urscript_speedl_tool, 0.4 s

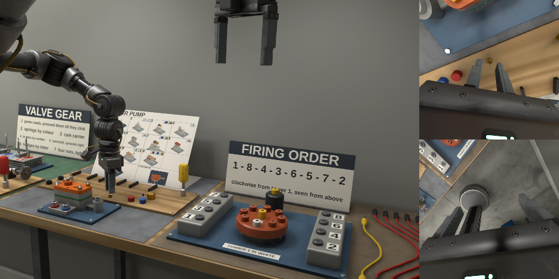R 58 -2 681, 0 100 0, 61 0 -79, 110. L -329 451 1207, 0 100 1, -52 -1 85, 27. Camera 484, 1 22 98, 100 -3 0

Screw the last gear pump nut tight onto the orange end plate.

speedl(in_tool([0.000, 0.000, 0.000, 0.00, 0.00, 0.00]), a=5) # right
rq_move(0) # right
speedl(in_tool([0.002, 0.000, 0.036, 0.00, 0.00, 0.00]), a=5) # left
rq_move(193) # left
